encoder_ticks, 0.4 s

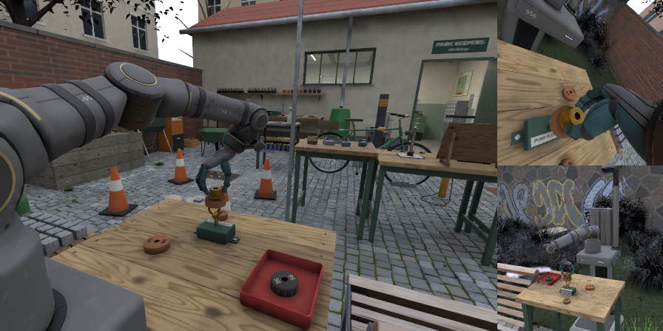R joints 164 -71 124 51 68 113 -155, 522 7 140, 0 0 -100, -66 75 0, 34, tips 13 16 104, 18 62 105, 4 63 105. Torso joints 579. Base. Camera 0 -298 361, 90 36 -25, 38 -92 2
3917,1244,3457,2625,2826,3330,286,34,13,16,104,18,62,105,4,63,105,579,0,0,2048

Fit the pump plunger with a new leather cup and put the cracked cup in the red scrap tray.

3914,1251,3456,2644,2836,3320,305,11,14,32,102,18,52,104,4,57,104,579,0,0,2048
